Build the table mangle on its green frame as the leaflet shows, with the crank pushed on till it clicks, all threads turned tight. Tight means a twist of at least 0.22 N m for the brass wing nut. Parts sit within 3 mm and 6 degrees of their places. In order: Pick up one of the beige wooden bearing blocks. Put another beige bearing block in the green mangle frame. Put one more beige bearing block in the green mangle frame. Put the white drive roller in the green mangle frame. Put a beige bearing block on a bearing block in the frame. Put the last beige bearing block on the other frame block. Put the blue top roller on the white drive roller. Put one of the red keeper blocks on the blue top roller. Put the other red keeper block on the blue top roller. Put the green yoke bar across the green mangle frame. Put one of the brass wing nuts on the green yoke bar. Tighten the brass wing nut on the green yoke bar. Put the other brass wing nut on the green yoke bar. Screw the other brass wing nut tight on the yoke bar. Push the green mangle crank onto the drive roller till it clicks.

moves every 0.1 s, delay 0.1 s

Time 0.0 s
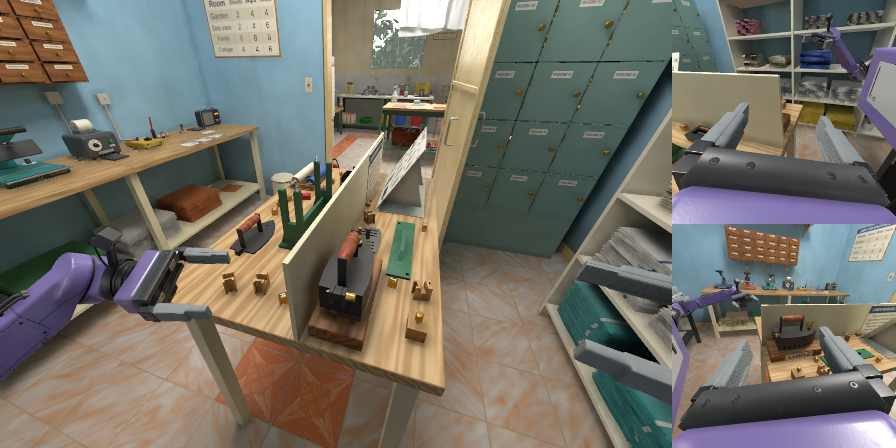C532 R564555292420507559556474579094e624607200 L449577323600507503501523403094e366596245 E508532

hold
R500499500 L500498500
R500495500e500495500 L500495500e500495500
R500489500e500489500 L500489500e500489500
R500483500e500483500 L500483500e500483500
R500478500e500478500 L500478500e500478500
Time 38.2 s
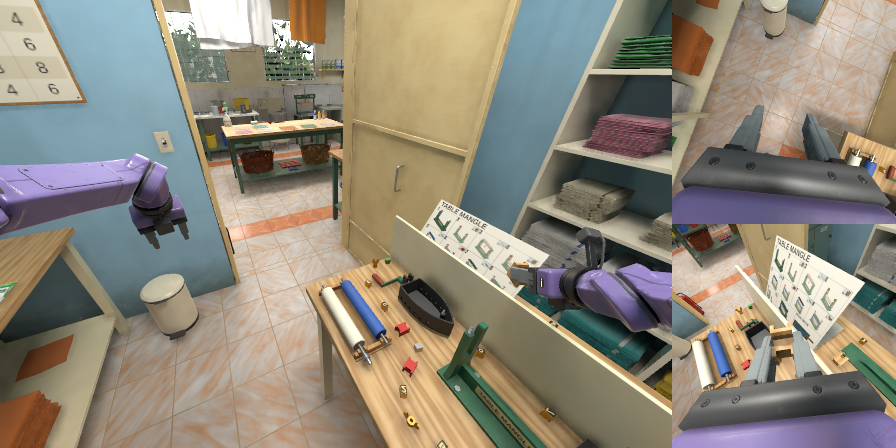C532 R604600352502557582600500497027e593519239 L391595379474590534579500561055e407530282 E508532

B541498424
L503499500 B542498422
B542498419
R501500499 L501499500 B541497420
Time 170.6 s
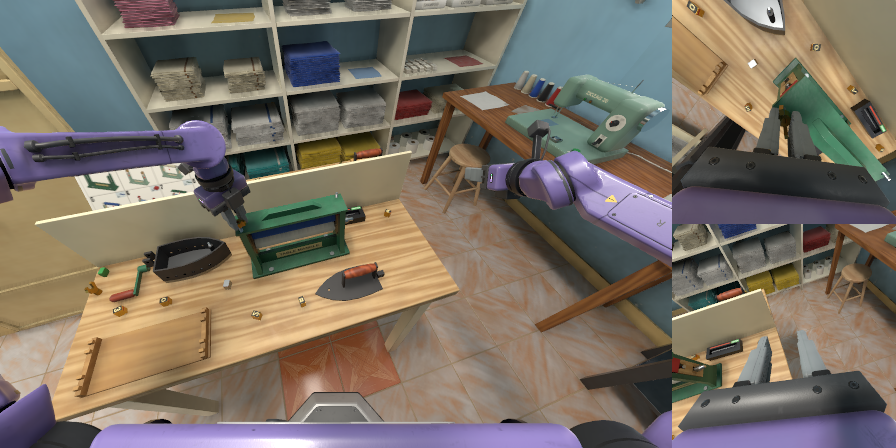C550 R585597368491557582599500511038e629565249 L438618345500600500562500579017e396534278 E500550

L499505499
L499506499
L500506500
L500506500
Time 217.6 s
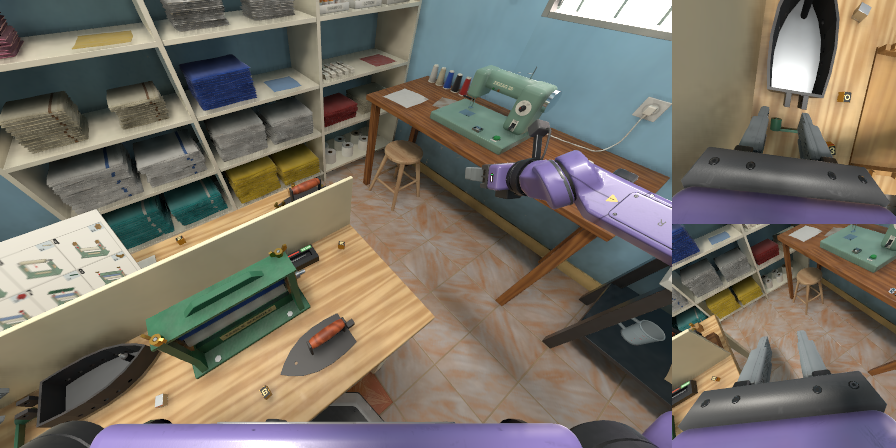C550 R585597368491557582599500511038e630565249 L330656254530593521557500418042e383606196 E500550

L490515495
L496507498500499500500
hold
L500500500
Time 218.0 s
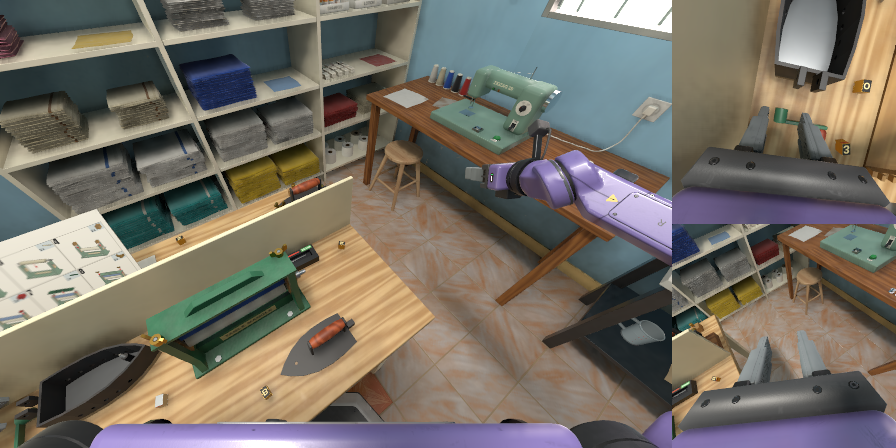C550 R585597368491557582599500511038e629565249 L327660253531593522558500419042e382607197 E500550

hold
hold
L501510501
L502520503
L503528504
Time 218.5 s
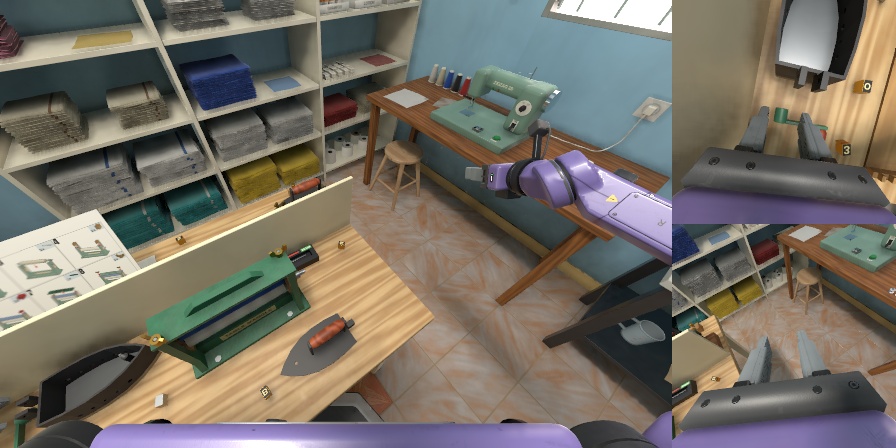C550 R585597369491557582599500511038e629565250 L327662253531593522558500419042e382608198 E500550

L503530505
L503528504e502506504
L503522503
L502513502
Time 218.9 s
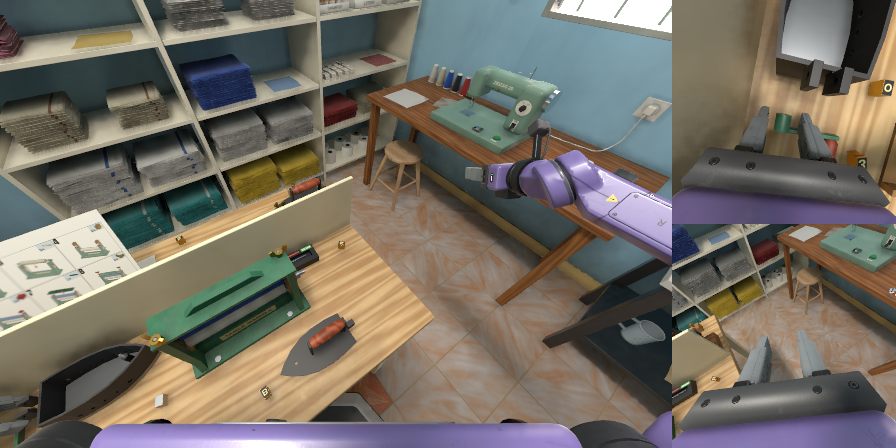C550 R585597368491557582599500511038e629564249 L329672255531593522558500419042e383610200 E500550

L501506501
hold
hold
L500500500500500500460
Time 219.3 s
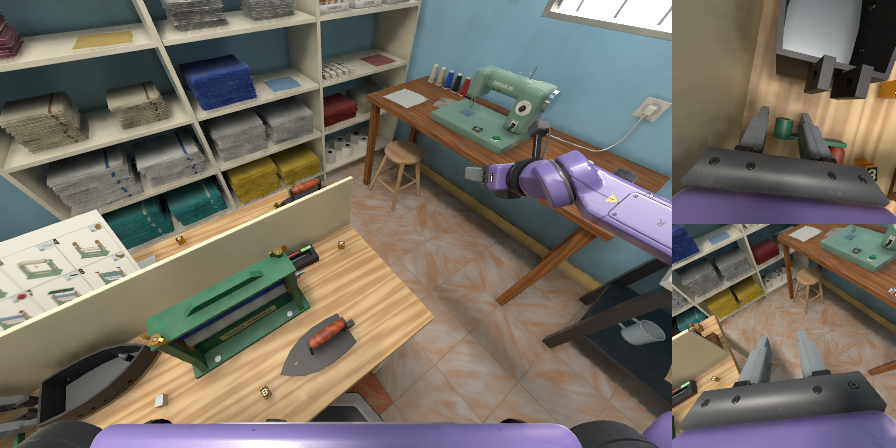C550 R585597368491557582599500511038e629565249 L329674255531593522558500419042e383611200 E500550

L500500500500500500460
L500500500500500500477
hold
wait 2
L500486500
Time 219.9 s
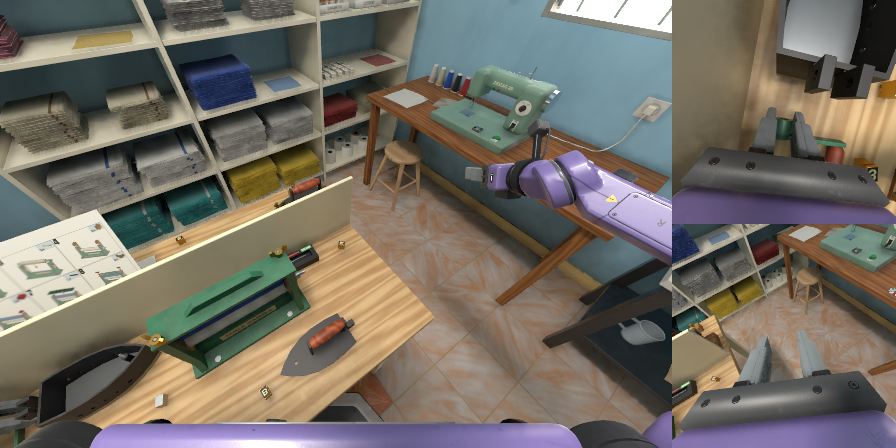C550 R585597368491557582599500511038e629565249 L329674255530593522558500419023e383611200 E500550

L501472500
L504457503499498501500
L509450507498495500500
L514447511498493500500
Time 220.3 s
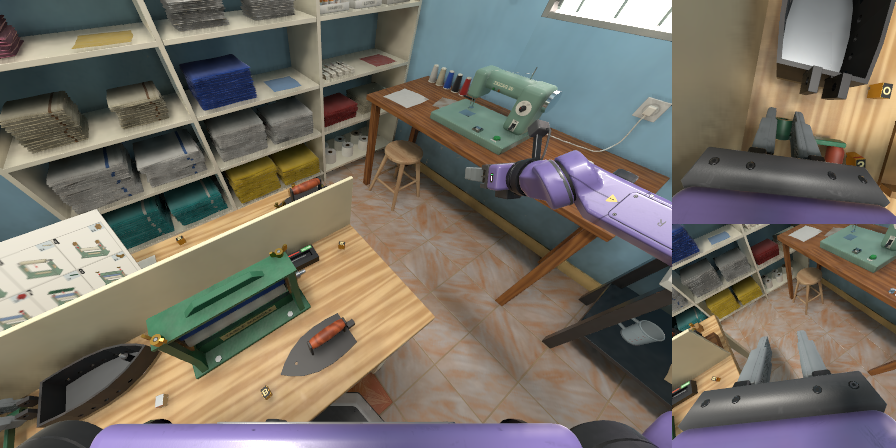C550 R585597369491557582599500511038e630565249 L330662256529593522560500420023e383607196 E500550

L518448513498491500500
L521450516498490500500
L524453518498488500500e504498494
L529457520498486500500e505503496
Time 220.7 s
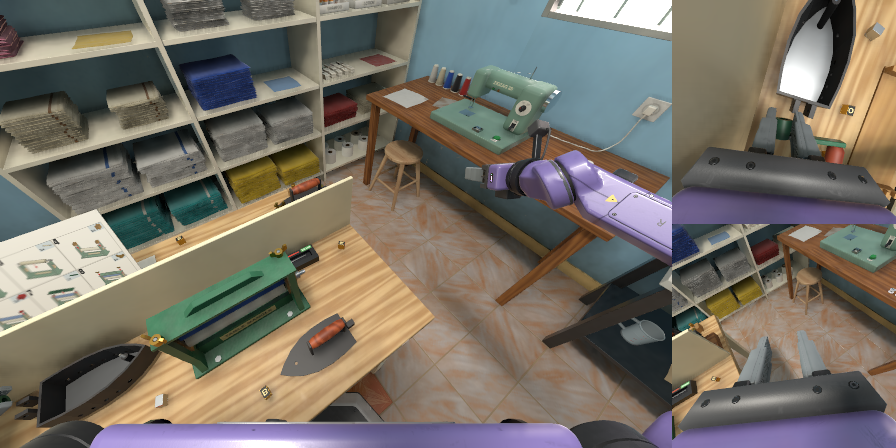C550 R585597369491557582599500511038e629565249 L337645261526594523569498428023e384604193 E500550

L533462522498485500500e506508498
L538467524499483500500
L540471526499482499500
L542474526499481499500
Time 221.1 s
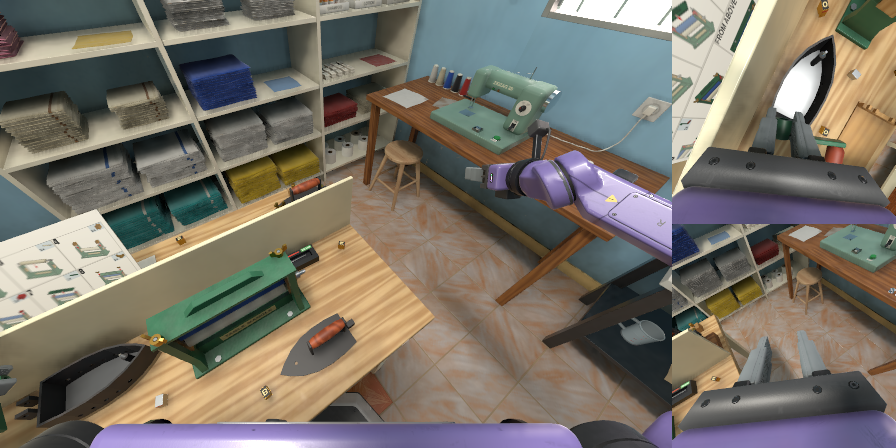C550 R585597368491557582599500511038e629564249 L349633269521594526582498443023e386607192 E500550

L543476527499481500500
L543477527499481500500
L543476527499481500500
L543476527499481500500
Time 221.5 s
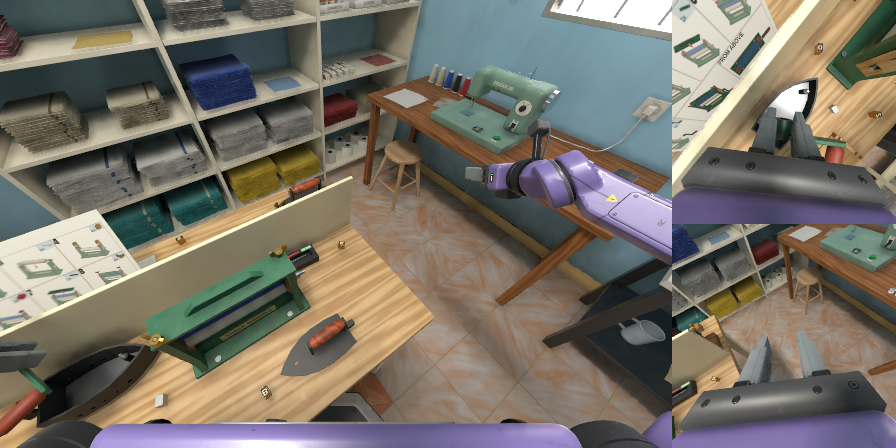C550 R585597368491557582599500511038e629564249 L362625277515595528592497461023e387612195 E500550

L543477527499482500500e488501518
L543479527500483500500e486499521
L544480528500483500500
L544481528499484500500
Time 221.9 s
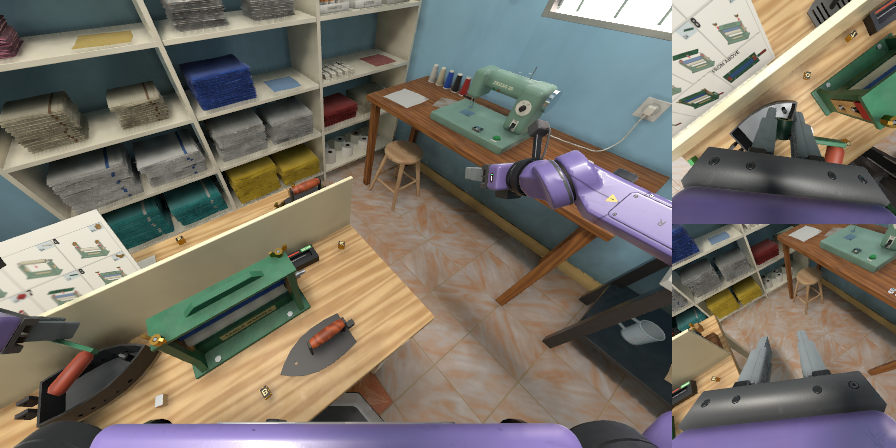C550 R585597368491557582599500511038e629565249 L377618286508595530598498482023e382612202 E500550

L544482529499484500500
L544484530499486500500
L544485531500486501500e473478544
L544486531499487501500e470465543
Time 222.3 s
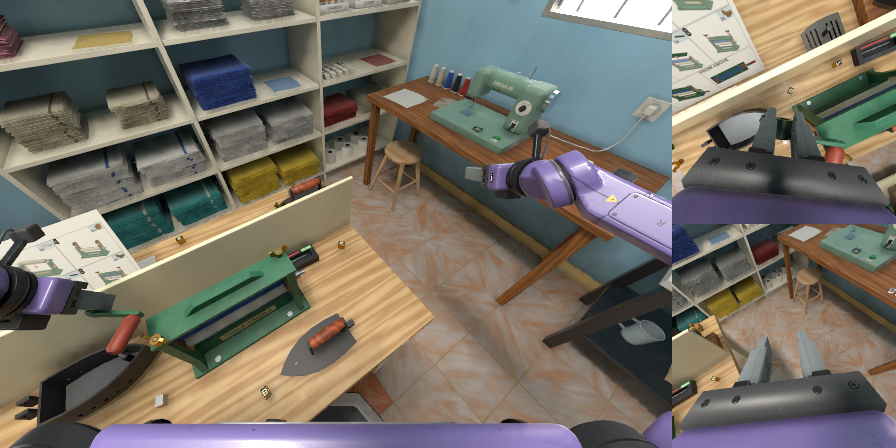C550 R585597368491557582599500511038e629565249 L392612296501595530600499501023e374608216 E500550

L544487531499487501500e471451546
L545488531499488500500e474438546
L545489530500488500500e481429547
L546490530500488500500
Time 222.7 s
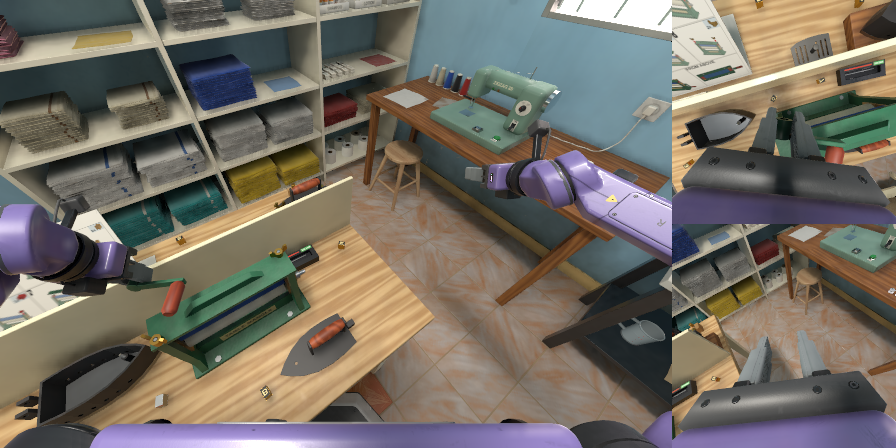C550 R585597368491557582599500511038e629565249 L407608307494596528599501516023e365588232 E500550

L547491530500489500500
L547492529500489500500e511416550
L548494529500489499500e521426551
L550496528500490499500e528439552
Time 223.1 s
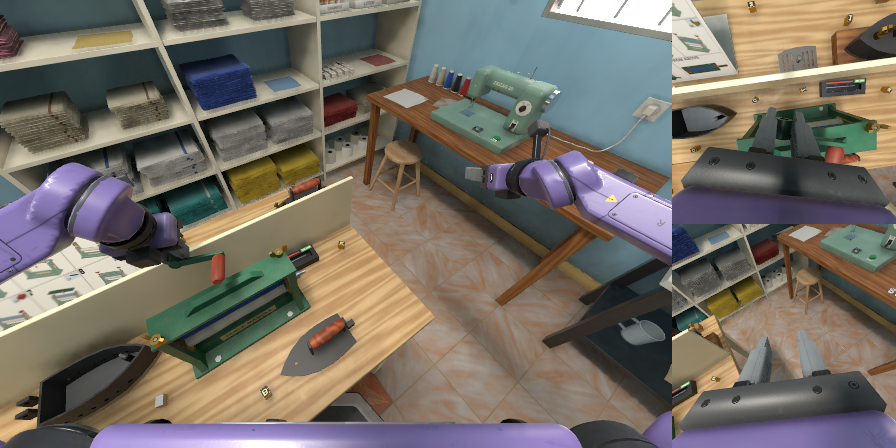C550 R585597368491557582599500511038e629565249 L425605318488596527595503532023e367559249 E500550

L551497528501490499500
L552498527501491499500
L552499526501491499500
L552500526501491498500
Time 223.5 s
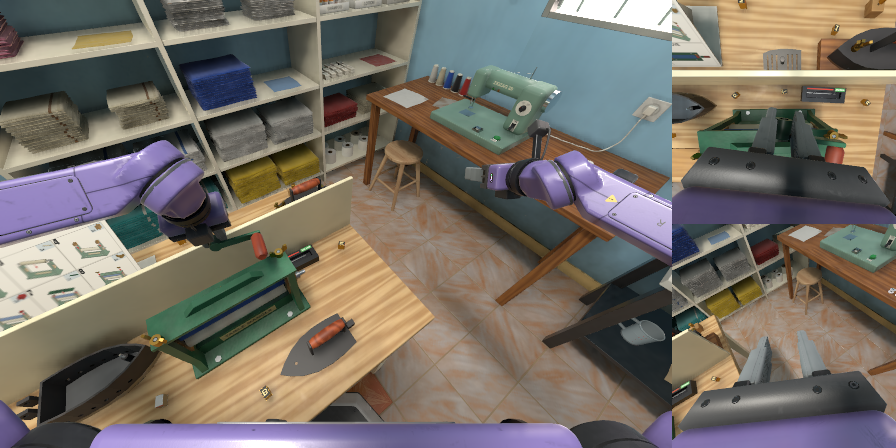C550 R585597368491557582599500511038e629565249 L440604326485595526591503542023e380543267 E500550

L552501526501489499500
L550504525501486499500
L548508522501483500500
L542512517501480500500
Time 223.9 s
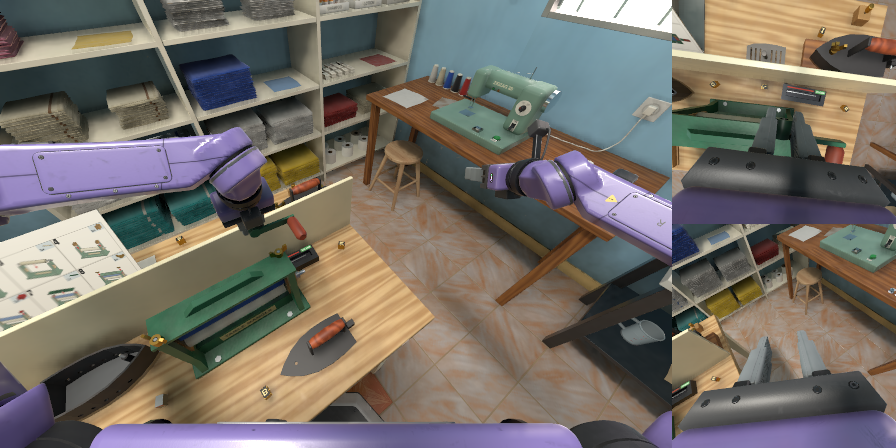C550 R585597368491557582599500511038e629565249 L457605334481595524584502555023e397538282 E500550

L535514512501479500500
L526516507501478500500
L519518504501478500500
L514519500501478500500
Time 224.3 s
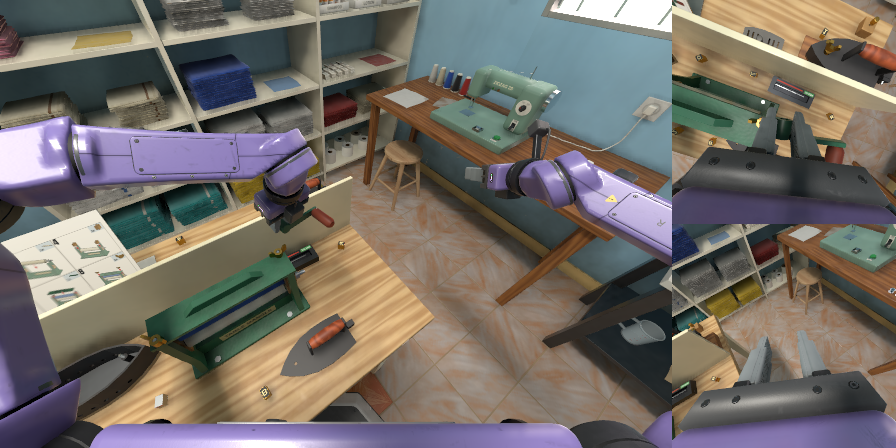C550 R585597368491557582599500511038e629565249 L468610338475595519567503574023e410539291 E500550

L511520498501478500500
L509520497501477501500
L508520496500477501500
L508520496501478501500
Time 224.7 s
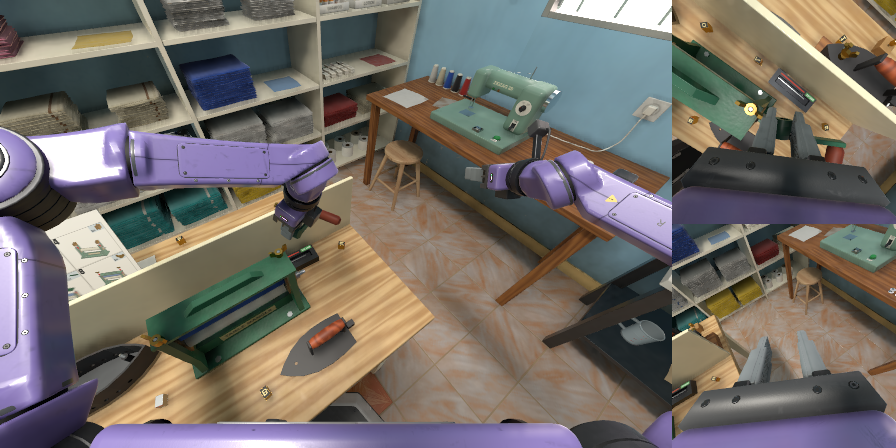C550 R585597368491557582599500511038e629565249 L472617337469594513544502590023e417542296 E500550

L508520496501478500500
L508520496501478500500
L508520496500477501500
L508520495500478501500
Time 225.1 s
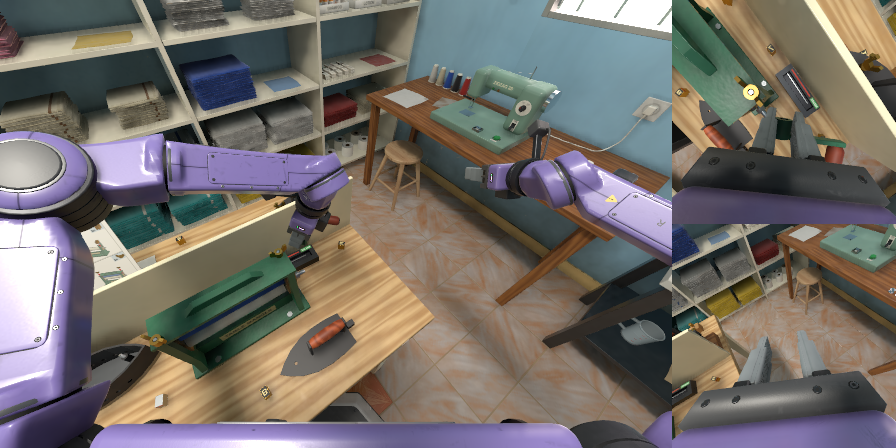C550 R585597368491557582599500511038e629565249 L475624336466594504519502598023e422547300 E500550

L509521496501478501500
L509520496501478501500
L509520496501477501500
L509520495501477501500
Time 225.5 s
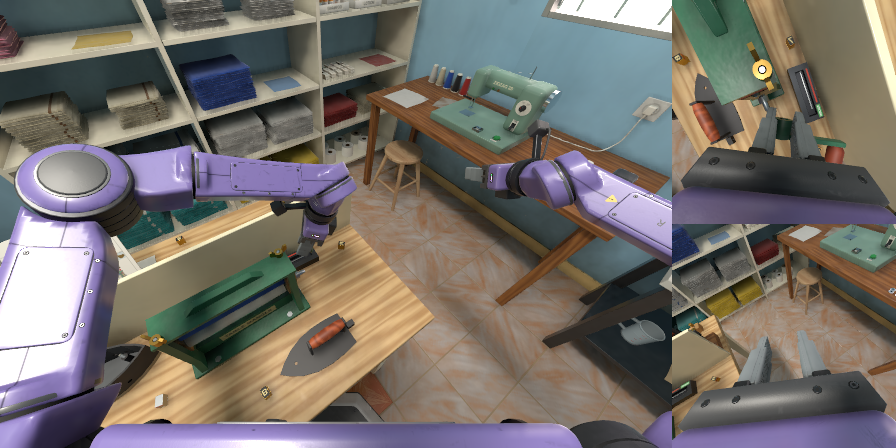C550 R585597368491557582599500511038e629565249 L478631334464593495492502600023e426553302 E500550

L509520495501477501500
L509520495501478501500
L508520496501478501500
L507521495501478501500
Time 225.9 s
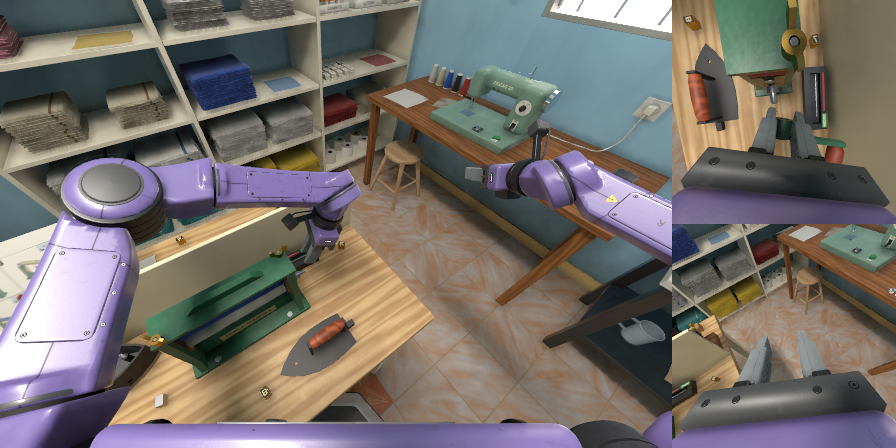C550 R585597368491557582599500511038e629565249 L481639333466593485462501592023e430560305 E500550

L504522493501480501500
L497518491501486500500
L492514491
L491507493
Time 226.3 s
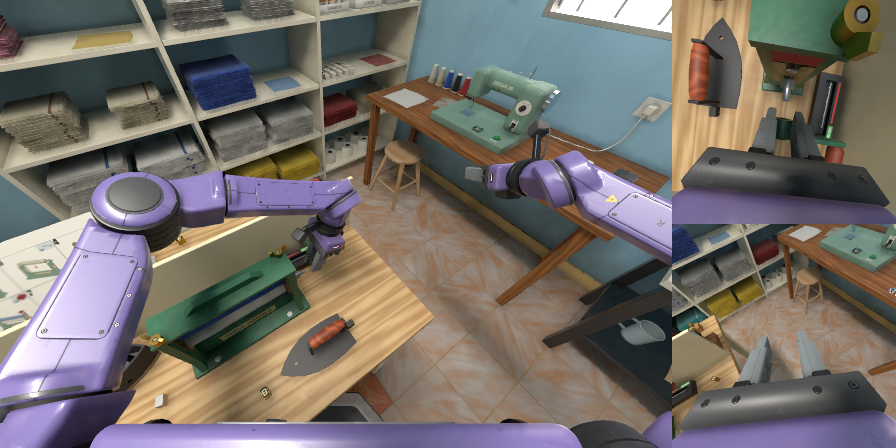C550 R585597368491557582599500511038e629565249 L481646330468593480446500584023e428565305 E500550

hold
hold
hold
hold
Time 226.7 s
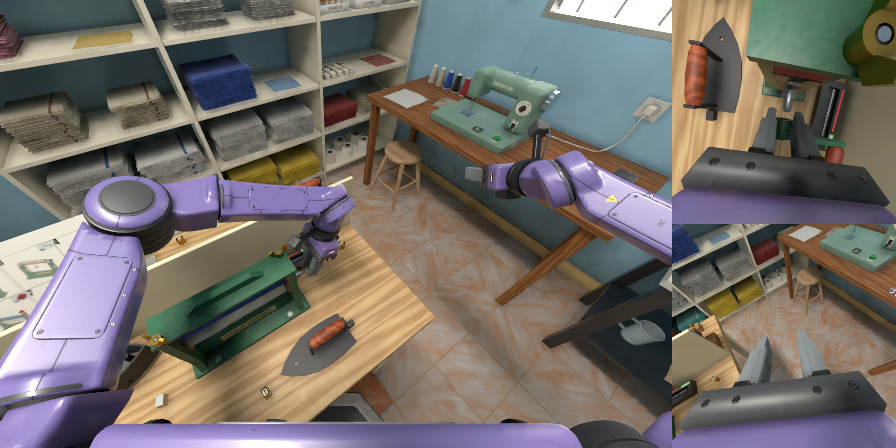C550 R585597368491557582599500511038e629565249 L480647329469593480445500584023e427566305 E500550

hold
L499499500500499500500
L498498499
L496497498499500501500
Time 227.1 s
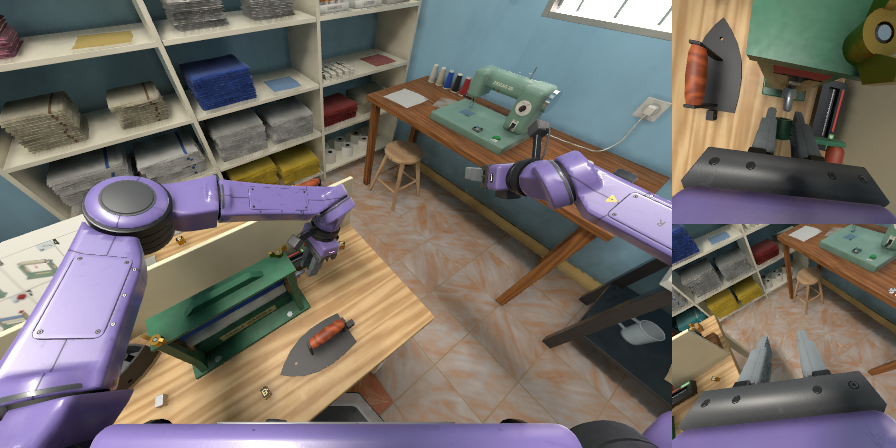C550 R585597368491557582599500511038e629565249 L480647329469593479445500583023e427565305 E500550

L495498497
L494498496
L494499496
L494499496
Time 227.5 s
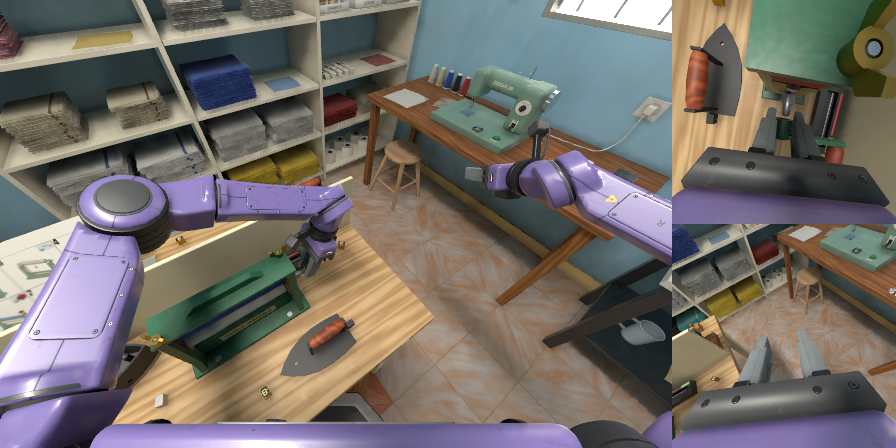C550 R585597368491557582599500511038e629565249 L477646328468592479445500584023e425565305 E500550

L494499496
L495499496
L494499496
L494499496
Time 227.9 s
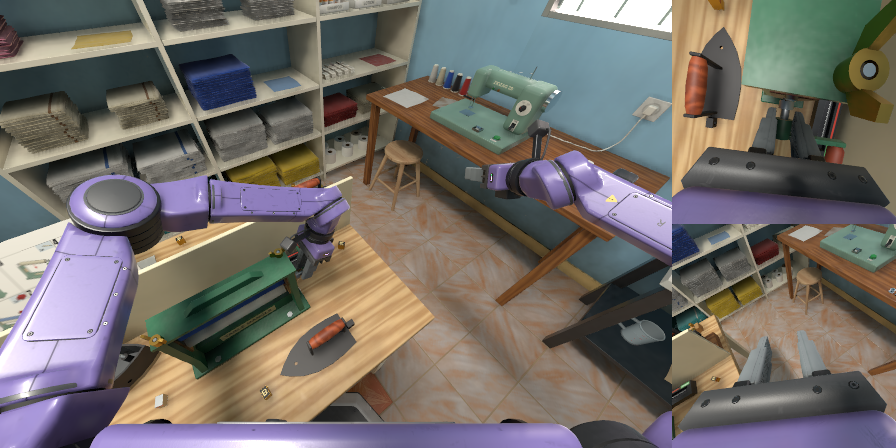C550 R585597368491557582599500511038e629565249 L476646326468592479445500584023e423564304 E500550

L494499496
L494499495
L494499495
L494499496
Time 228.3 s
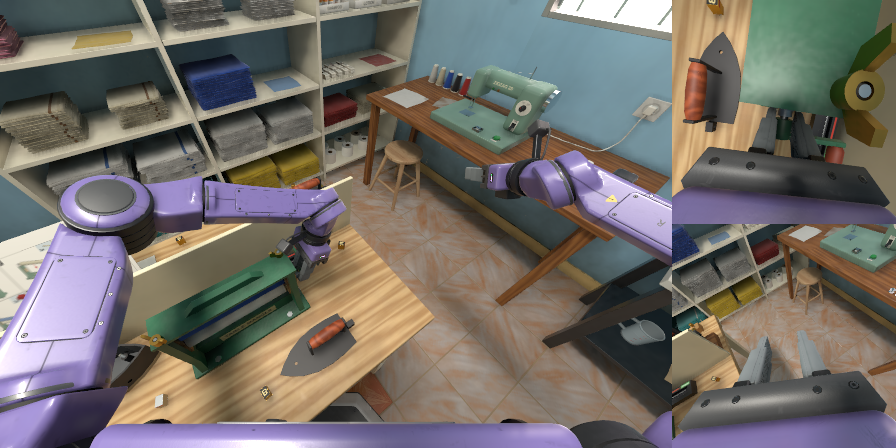C550 R585597368491557582599500511038e629565249 L474646325468592479445500584023e421564304 E500550

hold
hold
L500499499500500500500
hold
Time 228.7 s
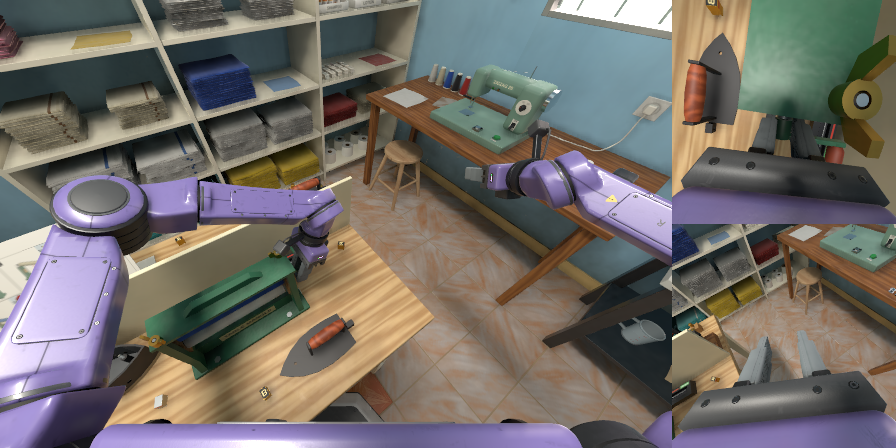C550 R585597368491557582599500511038e629564249 L473646325469593479445500584023e419564303 E500550

hold
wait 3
L498499498500500501500
L496499497
L495499496
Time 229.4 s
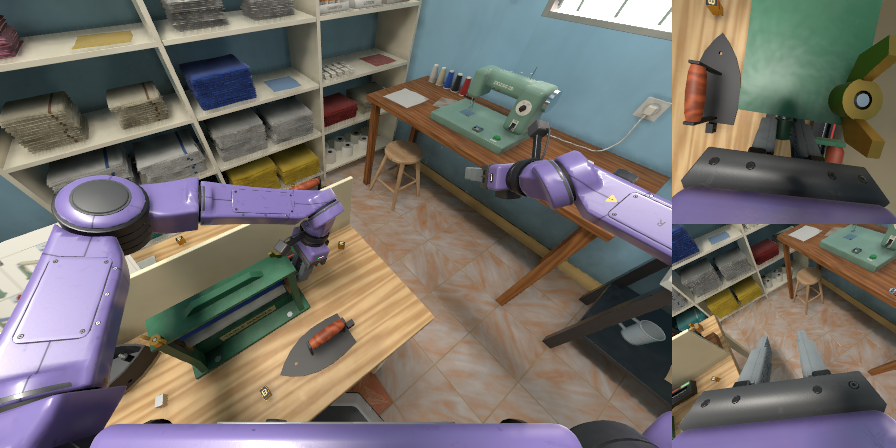C550 R585597368491557582599500511038e629564249 L473646325469593479445500584023e420564303 E500550

L493499495
L491499494
L490499493
L488499492
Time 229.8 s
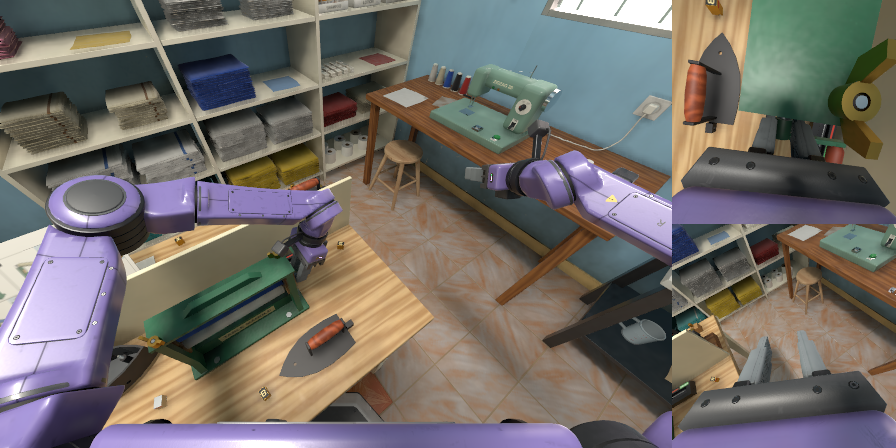C550 R585598368491557582599500511038e628564248 L472646324469593480445500584023e417564302 E500550

L487499491
R495497497 L486499490
L484499488
L482499487
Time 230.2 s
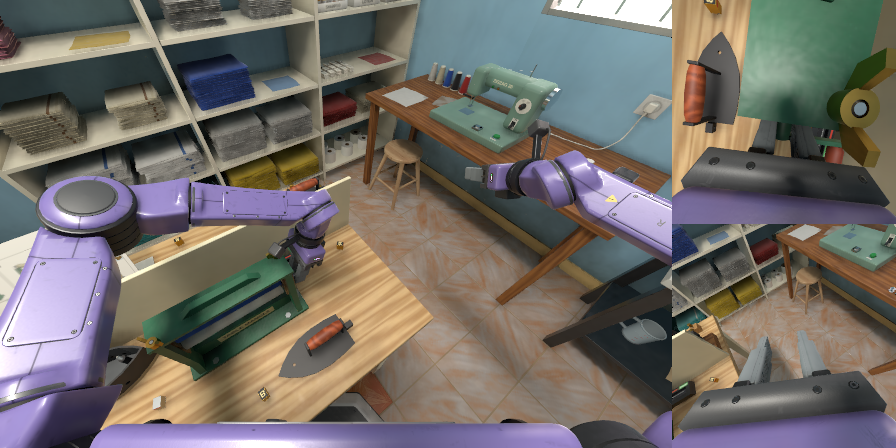C550 R584598368491557581599501511038e627564248 L471646323470594481445500584023e414563301 E500550

R494495495 L495498497500500500500 B500500500
L496499497500500500500
hold
hold
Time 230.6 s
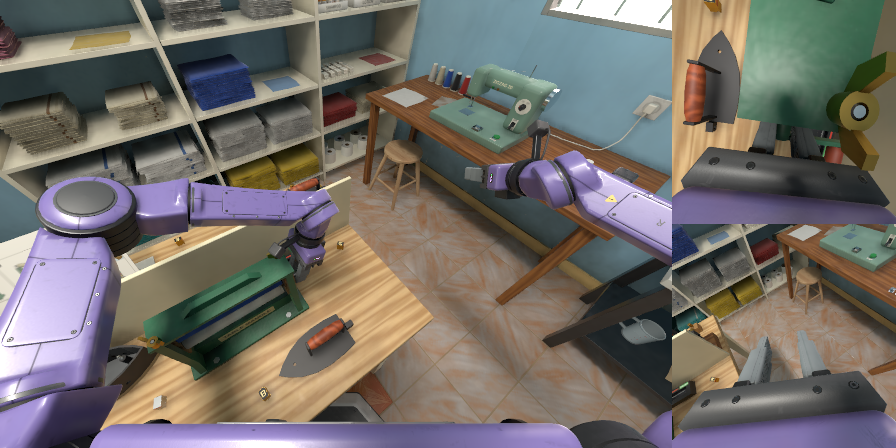C550 R585597368491557582599500511038e629564249 L473646325472594482445500584023e417564303 E500550

L495499496
hold
L496499497
R498497497 L499499499
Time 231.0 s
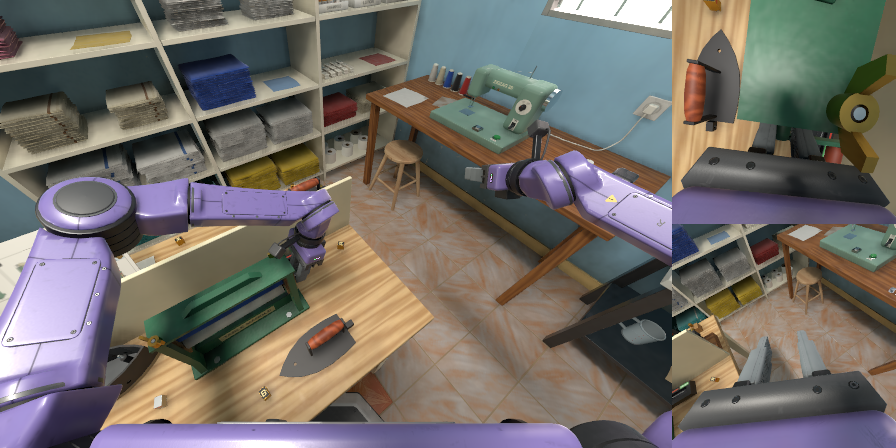C550 R585598368491557582599500511038e628564249 L472646324472594482445500584023e416564302 E500550

L502499501
R498498499 L504499503
R499500500 L506498504
L505498503
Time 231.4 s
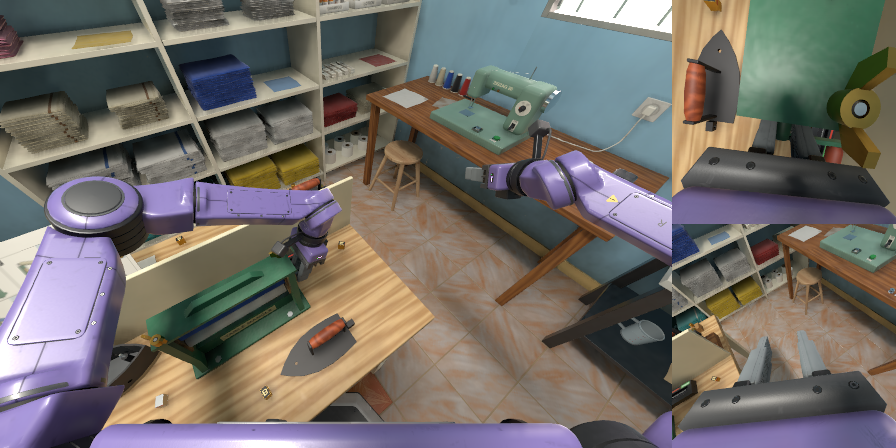C550 R585597369491557582599500511038e630564250 L474646326471594481445500584023e419564304 E500550

hold
R501500499
hold
R500499499
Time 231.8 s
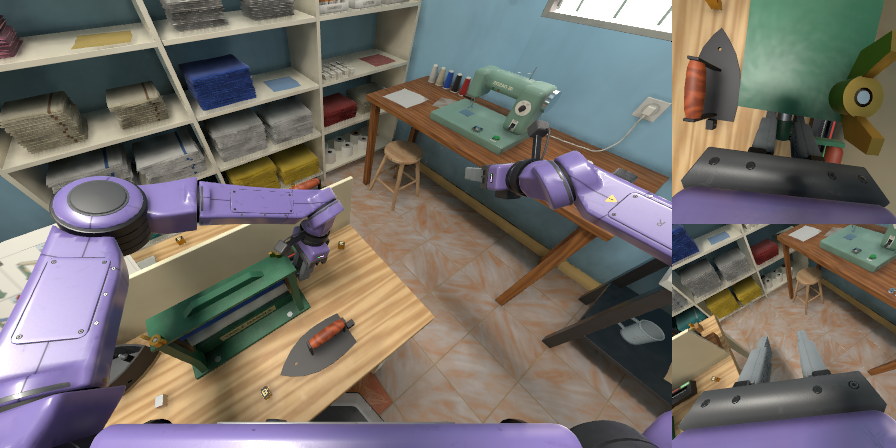C550 R585597368491557582599500511038e630565249 L475646326471594481445500584023e420564304 E500550

L501498500
R500500500 L499498499
L497498498
hold
hold
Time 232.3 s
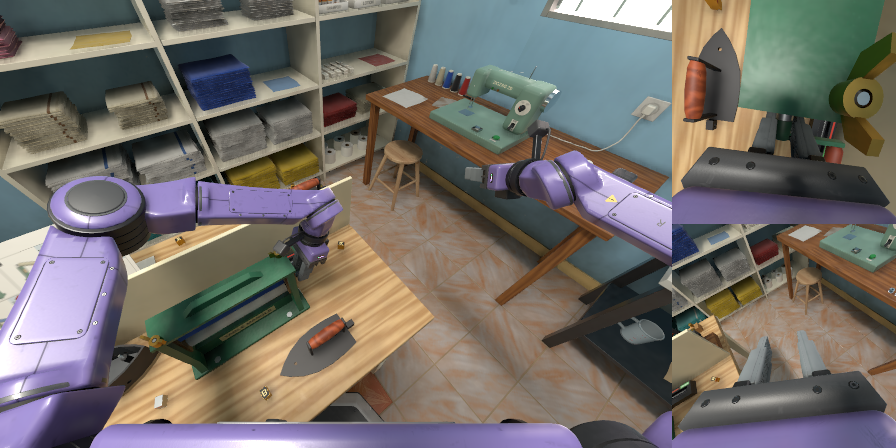C550 R585597368491557582599500511038e629565249 L474646325471594481445500584023e418564303 E500550

hold
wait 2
L500499499
hold
hold
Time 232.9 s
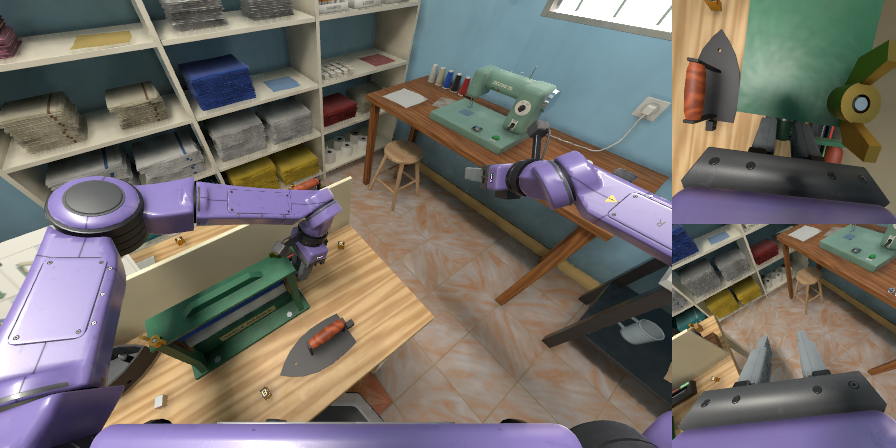C550 R585597368491557582599500511038e629565249 L474646325471594481445500584023e418564303 E500550

hold
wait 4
L500499500500500500515
hold
hold
